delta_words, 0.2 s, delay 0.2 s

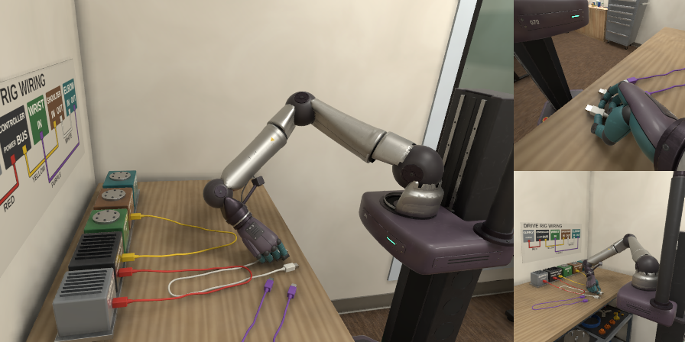R 96 552 781, 45 83 32, 58 0 -81, 4, tips 18 33 107, 18 59 109, 7 44 64, -10 41 58, -21 38 54. Base. Camera 1380, 3 37 93, 100 -7 0

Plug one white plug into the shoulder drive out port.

R left 20 up 52 away 11 ccw 10 close 4t503523485i506477483m500500500r500500500l501500500 B500500500
